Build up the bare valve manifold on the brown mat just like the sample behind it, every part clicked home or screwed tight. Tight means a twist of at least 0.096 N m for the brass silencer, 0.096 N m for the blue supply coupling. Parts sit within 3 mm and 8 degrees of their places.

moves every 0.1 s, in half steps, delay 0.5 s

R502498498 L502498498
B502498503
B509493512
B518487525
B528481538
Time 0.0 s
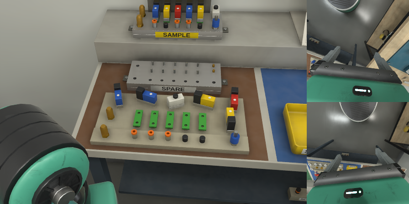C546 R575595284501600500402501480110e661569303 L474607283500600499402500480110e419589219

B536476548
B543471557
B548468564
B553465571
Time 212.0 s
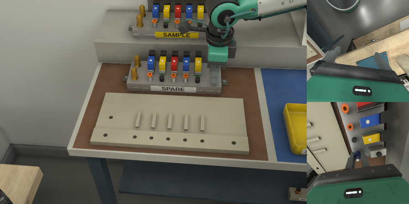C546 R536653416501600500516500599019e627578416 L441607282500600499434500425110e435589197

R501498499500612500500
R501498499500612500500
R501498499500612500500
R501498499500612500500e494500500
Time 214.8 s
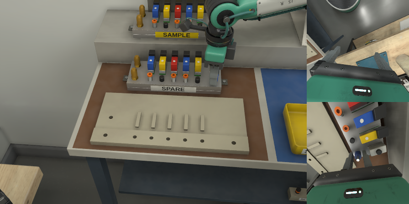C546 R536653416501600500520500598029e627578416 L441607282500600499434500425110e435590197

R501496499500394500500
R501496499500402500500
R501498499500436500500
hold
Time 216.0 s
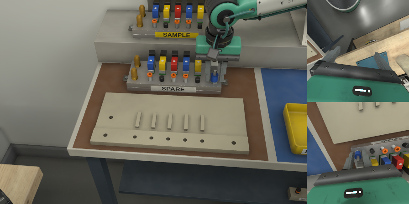C546 R536653416501600500401501512020e627577416 L441607282500600499434500425110e435589197

R501498499500588500500e497500500
R501498499501602501500
R501498499500604500500
R501498499500604500500e494504500
R501498499501604499500
R501498499501606499500
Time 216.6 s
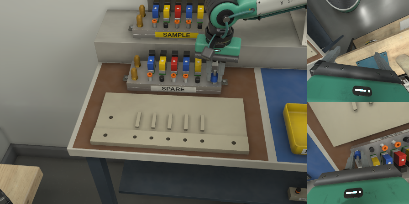C546 R536653416501600499406502533019e627577416 L441607282500600499434500425110e435589197

R501498499500604500500e496498502
R501498499500604500500
R501498499501604499500
R501498499500604500500
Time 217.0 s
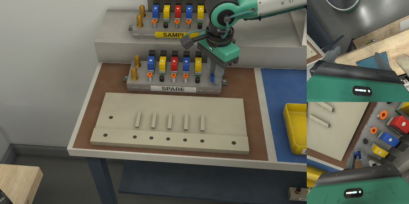C546 R536653416501600499456501590019e627578416 L441607282500600499434500425110e435589197

R501498499500604500500
R501498499501604499500
R501498499500606500500e494500500
R501498499499604499500
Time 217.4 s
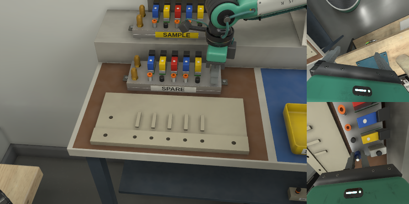C546 R536653416501600500532500595019e627578416 L441607282500600500434500425110e435590197

R501498499499604499500
R501498499500606500500
R501498499500606500500e494502500
R501498499499604499500
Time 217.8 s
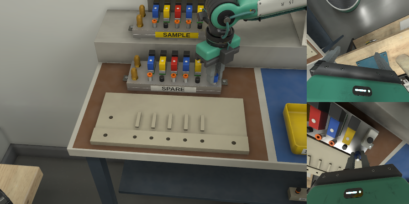C546 R536653416501600500589499546019e628579416 L441607282500600499434500425110e435590197

R501498499499598499500
R501498499500566500500
hold
hold
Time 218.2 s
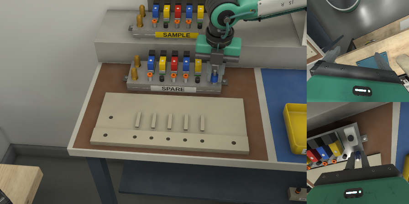C546 R536653416501600500595499470019e628580416 L441607282500600499434500425110e435589197

hold
R501498499500502500514
R501498499500502500510
hold
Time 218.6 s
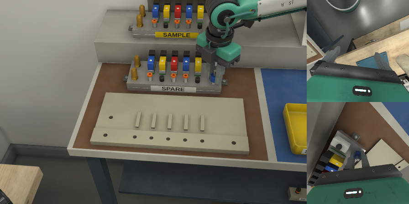C546 R536653416501600500565499424019e628580416 L441607282500600499434500425110e435589197

hold
hold
hold
R499484499500486500500
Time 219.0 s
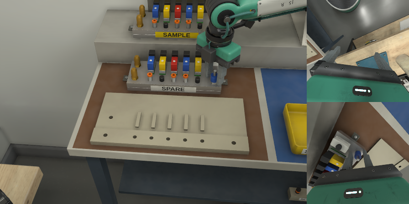C546 R536653416501600500564499423033e628580416 L441607282500600499434500425110e435589197

R494466498500468500500
R487440499500444500500e483472504
R479418500500418500540
R474408499501400501540
R474410499501392501540
R473408500500386500540
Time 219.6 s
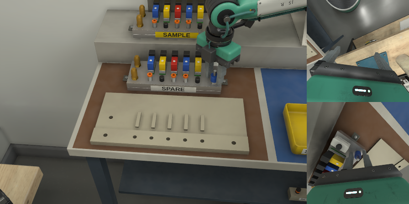C546 R536652416501600499567499426029e628580416 L441607282500600499434500425110e435589197

R473408500500386500539
R473406500500386500500e465466501
R472412499500388500500e463462499
R472428499501386501500
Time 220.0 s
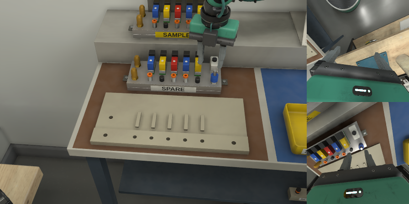C546 R532637416501600500596499473053e625574416 L441607282500600499434500425110e435590197

R474450499501386501500
R473472500500384500500
R475490502500388500500
R473498500500386500500e467498498
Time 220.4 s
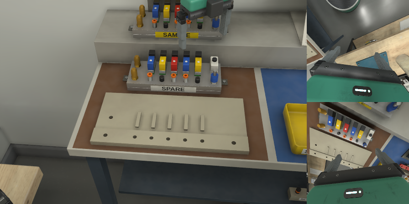C546 R526617416501600500584499554110e618567417 L441607282500600499434500425110e435589197

R475500502500386500500
R473498500500388500500
R473498500501388501500
R476498500501394501500
